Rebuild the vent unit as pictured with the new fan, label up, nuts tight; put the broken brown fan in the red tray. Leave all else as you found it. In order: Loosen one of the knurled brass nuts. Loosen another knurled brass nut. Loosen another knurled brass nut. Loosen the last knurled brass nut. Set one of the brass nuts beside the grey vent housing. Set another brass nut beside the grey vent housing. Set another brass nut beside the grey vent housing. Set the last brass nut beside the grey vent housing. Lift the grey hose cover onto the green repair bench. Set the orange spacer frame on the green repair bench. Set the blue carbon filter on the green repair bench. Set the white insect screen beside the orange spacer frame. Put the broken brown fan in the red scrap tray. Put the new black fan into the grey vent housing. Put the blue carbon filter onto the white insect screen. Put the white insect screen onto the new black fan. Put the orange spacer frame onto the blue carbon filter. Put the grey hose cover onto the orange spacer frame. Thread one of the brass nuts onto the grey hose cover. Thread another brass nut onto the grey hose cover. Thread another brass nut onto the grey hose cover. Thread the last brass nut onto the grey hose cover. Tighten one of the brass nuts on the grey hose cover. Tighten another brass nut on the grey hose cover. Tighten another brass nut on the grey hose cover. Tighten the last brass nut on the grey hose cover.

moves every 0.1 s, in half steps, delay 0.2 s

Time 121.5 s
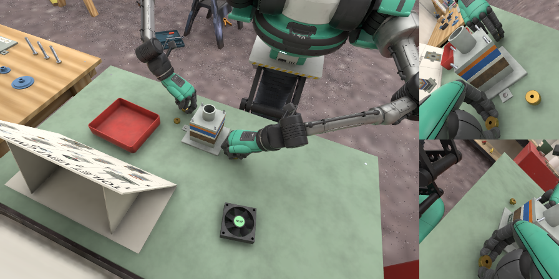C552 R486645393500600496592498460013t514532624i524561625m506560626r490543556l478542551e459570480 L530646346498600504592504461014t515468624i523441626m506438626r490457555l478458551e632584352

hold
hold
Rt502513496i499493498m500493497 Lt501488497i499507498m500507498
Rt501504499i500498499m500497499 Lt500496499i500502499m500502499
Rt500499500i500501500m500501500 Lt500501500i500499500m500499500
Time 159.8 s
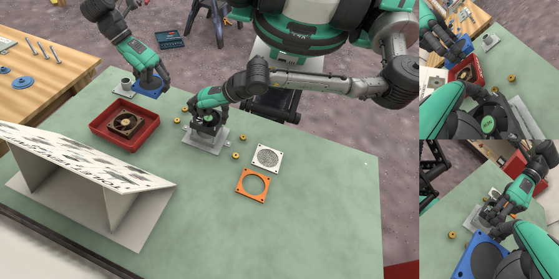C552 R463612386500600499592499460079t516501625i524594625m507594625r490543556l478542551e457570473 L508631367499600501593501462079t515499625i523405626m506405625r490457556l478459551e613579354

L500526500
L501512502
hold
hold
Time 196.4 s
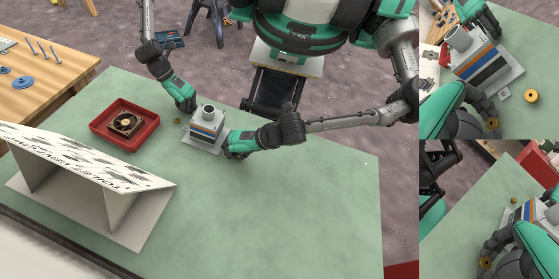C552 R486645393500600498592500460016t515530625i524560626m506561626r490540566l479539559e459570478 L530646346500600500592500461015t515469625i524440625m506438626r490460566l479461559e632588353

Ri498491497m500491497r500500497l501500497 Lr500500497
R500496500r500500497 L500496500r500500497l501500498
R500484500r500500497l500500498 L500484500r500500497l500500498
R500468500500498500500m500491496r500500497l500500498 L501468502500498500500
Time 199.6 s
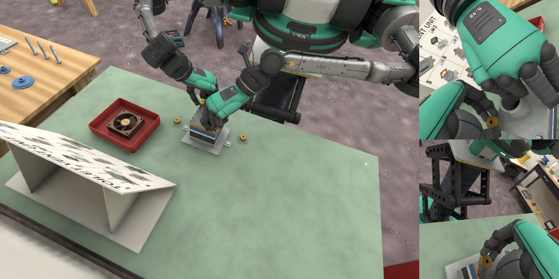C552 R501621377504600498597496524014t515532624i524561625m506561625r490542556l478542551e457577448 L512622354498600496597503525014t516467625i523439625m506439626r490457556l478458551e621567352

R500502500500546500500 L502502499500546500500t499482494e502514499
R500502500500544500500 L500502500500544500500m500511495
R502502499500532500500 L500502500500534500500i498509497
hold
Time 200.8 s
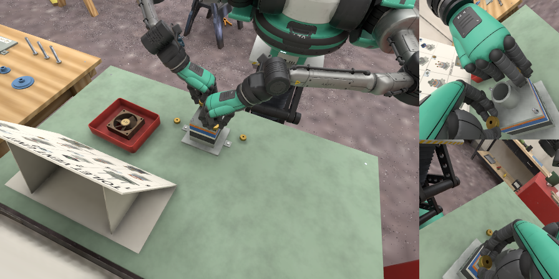C552 R501621377504600496599495484016t515530624i524561626m507562626r490542556l478542551e456575460 L512622354496600497599504485016t516469625i524439626m506438627r490457556l478458551e621572352

R500484500t500498500i500503500m500503500 L500484500t500502500i500497500m500497500
R502474499t500492500i500509500m500509500r500500503l500499503 L501474502t499508499i500492500m500492499r500500503l501502502
R498472501t500490500i500512500m500511500r500499504 L506472503t499512499i500487500m500488499r500501504l501503503
R481480503501506502500t500492500m500509500r500497504l501498506 L523478510501506497500t500509499i500491500m500491499r500502507l500501504
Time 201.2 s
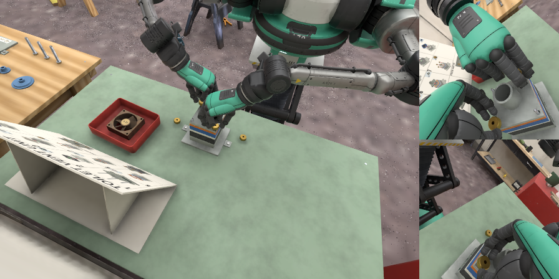C552 R501618377504600496599495484025t515527624i524566626m507566625r490542557l478542551e456574460 L512619354496600497599503485024t516472625i524434626m506433626r490458557l478459551e621571352

R461490502502514504500r500499505l500499503 L546488519501512497500t500505500l500501504
R437496503504524503500r500500504 L575494529503520496500m501499500r500499503e562500493
R420504507505530504500r500501503l500500502 L595500536504526495500r500500502l501500502e579504495
R429530507503526505500r500500502 L590524535503526496500r500500502l501500502e574516500
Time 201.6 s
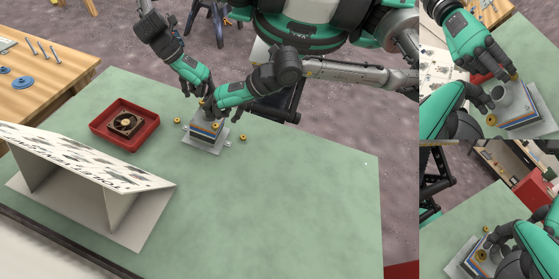C552 R495615378503600497597497477041t515519624i524575625m507575625r490540562l478540556e456573462 L519616357497600498598502478042t515482624i524425626m506425625r490459563l478461556e625570351

R448560504502518504500r500500502 L574552529503522496500
R470582502l501500501 L544580516503512496500r500501501l500500502
R489586501l501500501 L516594505r500501501
R497574499 L503584501
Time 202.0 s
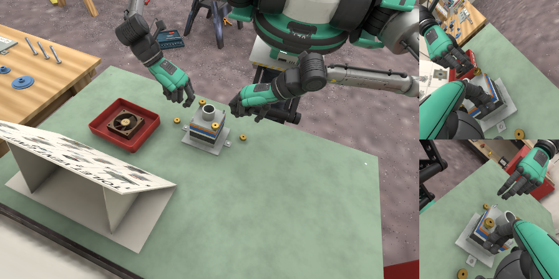C552 R481627379500600499592500461042t515518624i524575625m507575625r490540566l478540558e457573469 L537626364499600499592501462042t515482624i524425626m507424625r490459565l479461559e642576351

R500556500l500499501 L502564499e497524504
R501530502 L503534501
L501510502
hold
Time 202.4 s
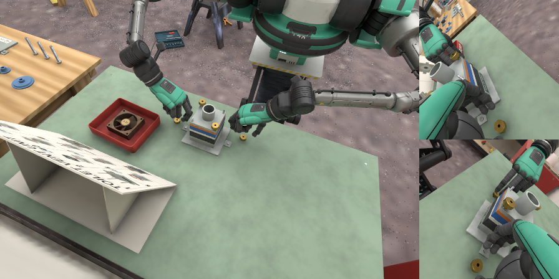C552 R481639379500600499592500461042t515518624i524575625m507575625r490541566l479539559e456575467 L538640364500600500592500462042t515482624i524425626m507424625r490460566l478461559e642581352

L500500500
R500502500t500502500i500497500m500497500 L500502500t500497500i500503500m500503500
R500514500t500505500i500495500m500495500 L499516498t500495500i500505500m500505500
R498526501i500495500m500495500 L499528498t500495500i500505500m500505500
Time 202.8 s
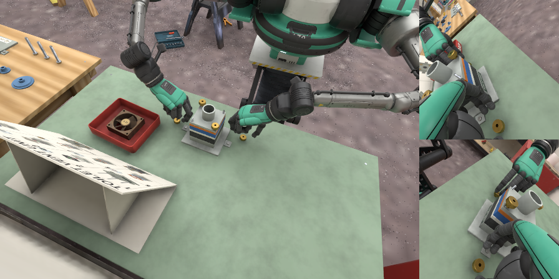C552 R481639379500600499592500461042t515519624i524575625m507575625r490541566l479539559e457575467 L538640365500600500592500462042t515482624i524425626m507424625r490460566l478461559e642582352

R498526501t500504500i500495500m500495500 L499528498t500495500i500506500m500505500
R500520500t500504500i500495500m500495500 L499518498t500496500i500506500m500505500
Ri500495500m500495500 L500510500t500496500i500506500m500505500
R501502502500502500500t500504500i500495500m500495500 Lt500495500i500506500m500505500
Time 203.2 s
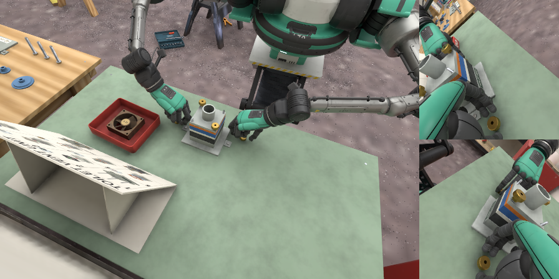C552 R480644379500600499592500461030t515524624i524569625m507569625r490541566l479539559e456576467 L538645364500600500592500462029t515476625i524432626m507431625r490460566l478461560e642584352

Rt500504500i500495500m500495500 Lt500495500i500506500m500505500
R500500500500498500500t500504500i500494500m500495500 Lt500495500i500506500m500506500
R500500500500498500500t500504500i500494500m500495500 Lt500495500i500506500m500506500
R500500500500502500500t500499500i500494500m500499500 Lt500496499i500502499m500502499
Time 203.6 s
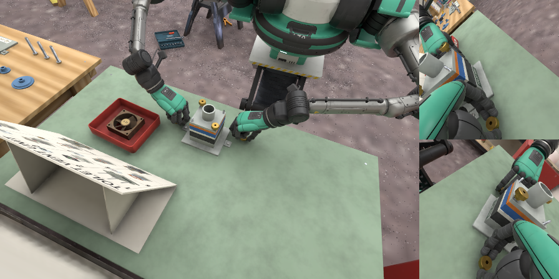C552 R481645379500600499592500460019t515528624i524562626m507562625r490541566l479539559e457576467 L538646364500600500592500462018t515471625i524439626m507437626r490460566l478461560e642585352

R500500500500502500500t500503499i500498499m500498499 Lt501489497i499504498m499504498r500499498l501500498
R500500500500498500500t501511497i499496498m499496498r500500498l500501498 Lt501483494i498507497m499506496r500500497
Rt502517495i499495497m499493497r500500497l501500497 Lt501482494i498508497m499508496r500500497l501500497
R500500500500502500500r500500497l501501497 Lt501482494i498510497m500509496r500500497
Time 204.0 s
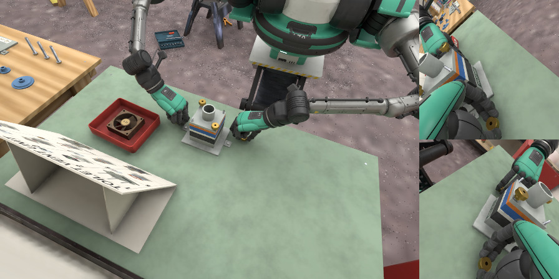C552 R481645379500600499592500461016t515529624i524559625m506560625r490541565l478539559e456576466 L538646364500600500592500462014t515469624i524441626m506439626r490460564l479461558e642585352

R500498500500502500500i498492498m500493497r500500497l501501498 Lt501483495r500500497l501500497
R501496502t501514496i498492498m500492497r500500497l501501498 L500496500r500500497
R500484500i498491497r500500497l500500498 L500486500r500500497l500499498
R500470500t501515496r500500497l500500498 L501472502r500499497l500500498
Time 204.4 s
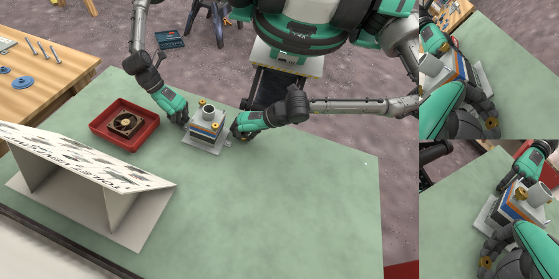C552 R481645379500600499592500461014t516531624i524559626m506560625r490541561l479540555e456576466 L538646364500600500592500462013t515468624i524442626m506439625r490460561l479461555e642585352

R503458501500502500500l500500498 L501460502500502500500
R503448501500506500500t501517495r500501497l500501498 L499452503500506500500r500499498l500499498
R502432499500508500500l500501498 L498438501500510500500e495470494
R505420497500512500500 L496428500502512499500
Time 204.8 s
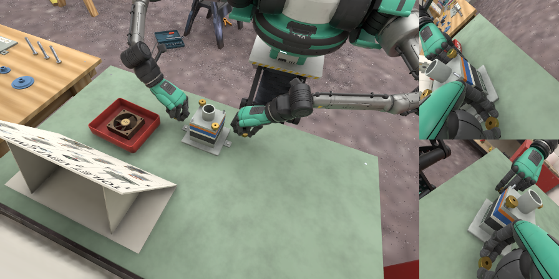C552 R481636379500600499591500459014t515530624i524558625m506559625r490541558l479540553e457574469 L538638364499600500592500460013t515469624i524442626m506439625r490459558l479460552e642582352

R510416493500514500500r499501499l500501499 L492420502500512500500r500499499l500499499
R516418483500516500500 L485418506500514500500
R527440466502518499500 L468434512500518500500
R537466449502516499500e492504459 L451456519502518499500r499499499l500499500
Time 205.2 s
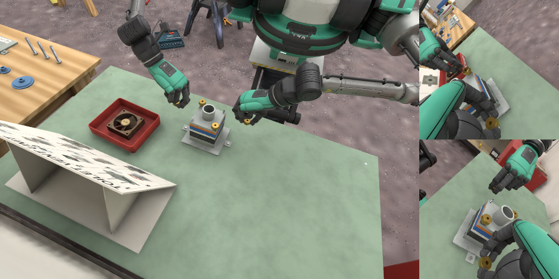C552 R482621378499600498587500451014t515530624i524558625m506559625r490542557l478542551e457572471 L536624365499600500588501453013t515469624i524442626m506439625r490458557l478459551e640577351

R540488441500514500500 L441478521501516497500
R540496441498514501500 L442492523499514498500
R535502455500512500500 L454500519498512501500e449496506
R526500468499508498500 L467500515499508503500
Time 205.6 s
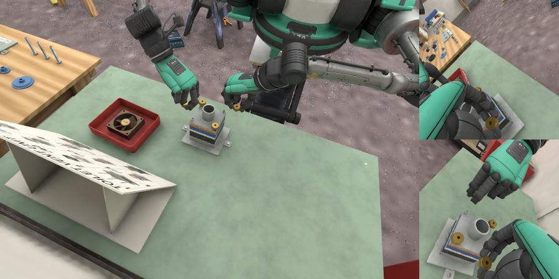C552 R491614365500600499580500440014t515530624i524558625m506559625r490542556l478542551e456573460 L524616369501600500581500441013t515469624i524442626m506439625r490457556l478458551e624573351

R514500484 L482500509501504502500
hold
R500498500498500501500
hold
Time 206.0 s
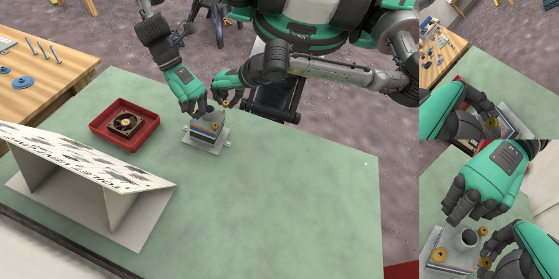C552 R495615361500600499578499437014t515530624i524558625m506559625r490542556l478542551e456574455 L519616371500600501578501437013t515469624i524442626m506439625r490457556l478458551e619573352

R500500500
R501510502496502500500 L499510498502500499500
R503520501491502500500 L497520499504500500500
R503520501 L496520500504500500500
